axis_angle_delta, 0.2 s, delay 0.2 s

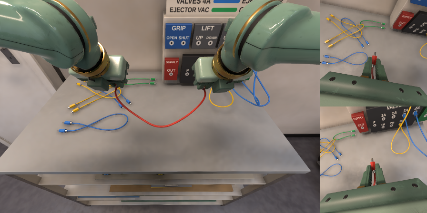R 499 -127 1050, 57 6 -82, 9 -100 0, 12. L 503 125 1053, 58 -6 -82, -10 -100 0, 12. Base. Head 0 46. Camera 184 0 1285, 69 0 -72, 0 -100 0

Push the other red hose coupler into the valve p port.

right position: 0.0 0.0 0.0; gripper: 0.0
left position: 0.1 0.0 0.0; gripper: 0.0
base: 2.7 -0.9 0.1
head: 0.0 -0.1
